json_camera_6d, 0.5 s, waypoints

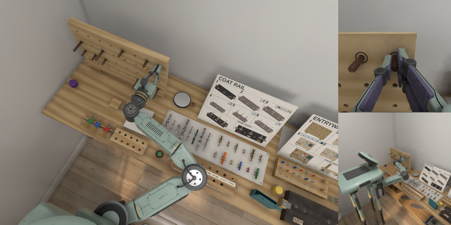R -57 -203 937, 41 -83 39, 91 40 -10, 9. Base. Camera 1100, 7 -40 -92
{"arm": {"position": [-0.057, -0.203, 0.937], "rotation": [0.069, -0.394, -0.917, 0.909, 0.402, -0.105], "gripper": 0.009}, "base": [0.000, 0.000, 0.000]}

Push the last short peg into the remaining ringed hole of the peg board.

{"arm": {"position": [-0.056, -0.205, 0.937], "rotation": [0.068, -0.393, -0.917, 0.910, 0.401, -0.104], "gripper": 0.026}, "base": [0.000, 0.000, 0.000]}
